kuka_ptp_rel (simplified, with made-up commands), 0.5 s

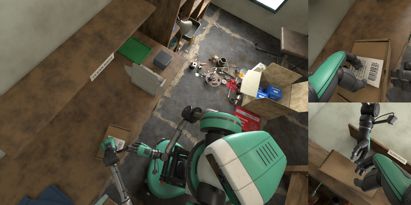R joints 23 26 -77 106 -71 -74 97, 439 6 854, 82 2 -57, 57 1 82, 13, tips 15 33 124, 23 61 126, 6 61 125, -10 40 66, -21 39 60. L joints 60 27 -60 87 59 -68 3, 538 19 892, -10 5 -99, -67 73 10, 36, tips 15 -22 124, 23 -73 126, 5 -73 126, -10 -40 66, -21 -39 59. Torso joints 279. Base. Camera 392 107 1965, -1 -39 -92, -95 -28 13

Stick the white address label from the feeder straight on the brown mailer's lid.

R: PTP_REL {A1 0.16, A2 -0.25, A3 0.14, A4 -0.46, A5 0.14, A6 0.23, A7 0.10}
L: PTP_REL {A1 -3.75, A2 4.69, A3 -0.26, A4 11.27, A5 -3.16, A6 -1.11, A7 7.04}
L: GRIP(36.1)
L: SET_index({index_x 1.4, index_y 1.5, index_z -0.2})
L: SET_middle({middle_x 1.2, middle_y 3.6, middle_z -0.3})
